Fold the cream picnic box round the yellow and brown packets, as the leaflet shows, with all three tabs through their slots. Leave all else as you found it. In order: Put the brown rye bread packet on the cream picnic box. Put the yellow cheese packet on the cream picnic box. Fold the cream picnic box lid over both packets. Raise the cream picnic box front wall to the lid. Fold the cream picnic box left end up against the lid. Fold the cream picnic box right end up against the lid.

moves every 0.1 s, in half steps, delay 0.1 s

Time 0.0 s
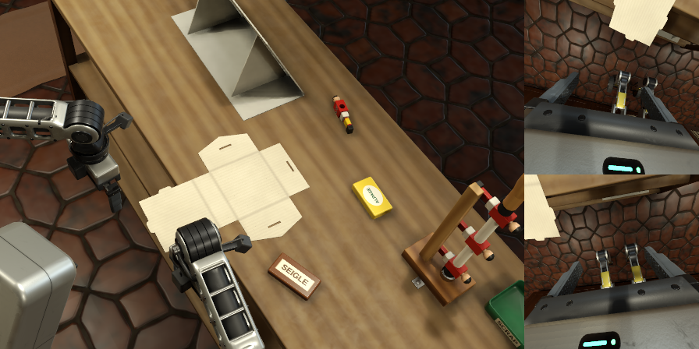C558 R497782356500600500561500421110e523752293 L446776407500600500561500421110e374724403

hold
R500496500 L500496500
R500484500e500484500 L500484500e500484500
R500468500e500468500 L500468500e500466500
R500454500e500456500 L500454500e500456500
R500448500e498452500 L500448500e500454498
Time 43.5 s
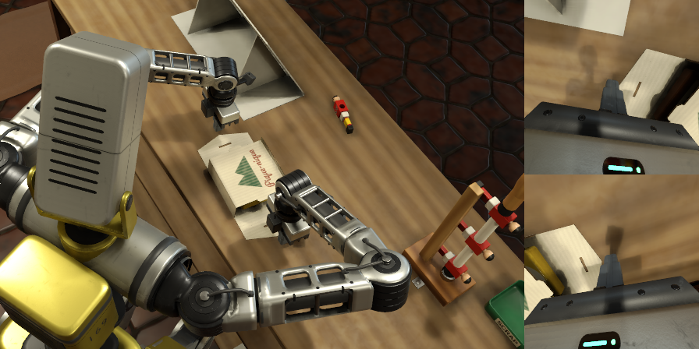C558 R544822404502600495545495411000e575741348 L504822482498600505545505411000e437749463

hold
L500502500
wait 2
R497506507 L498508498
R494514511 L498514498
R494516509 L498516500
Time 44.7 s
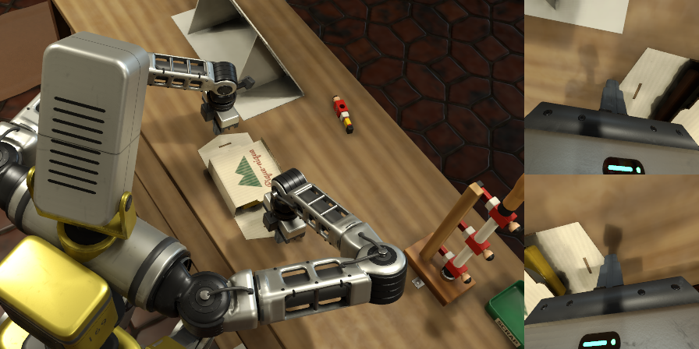C558 R542825407502600495546495411000e574743352 L504825481497600505545506411000e438751463

R496478511 L505482487
R494464511e498478500 L507466486e500476500
R493460516 L510460481
R493464514 L509466484
R502476500 L502480498
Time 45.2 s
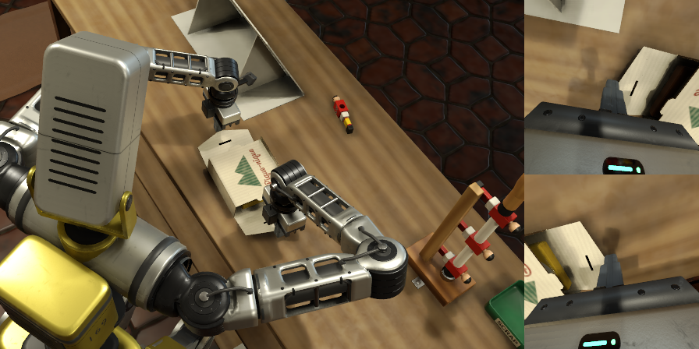C558 R542819408503600494545493411000e574739353 L505819480497600506545507411000e437747463

R509494484 L493496514
R512518477 L490516520
R507534484 L491534516
R505540493 L496542509
R502534498 L498536502
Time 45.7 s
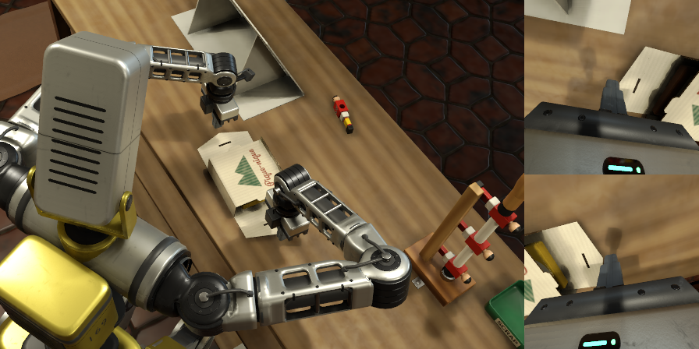C558 R543820405502600495546495411000e575740348 L503820482498600505545505411000e436748464

R500520500 L502520498
hold
L500502502
hold
R498500502 L500502500
R494500511 L504500491
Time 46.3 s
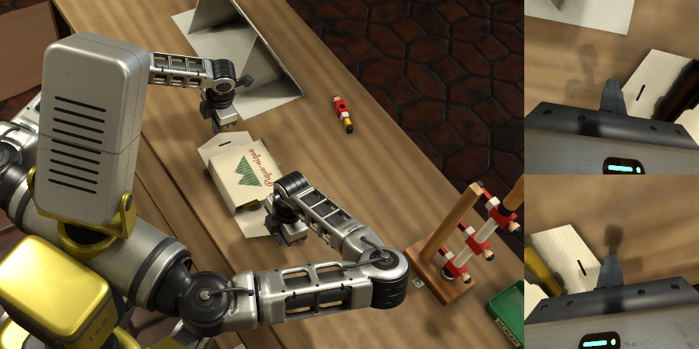C558 R543825405502600495546495411000e575742349 L503825483498600505545505411000e437751463

R490498520 L508496482
R490484519 L510480481
R491468516 L509464486e502472500
R490458520 L512458479
R489458525 L513460473
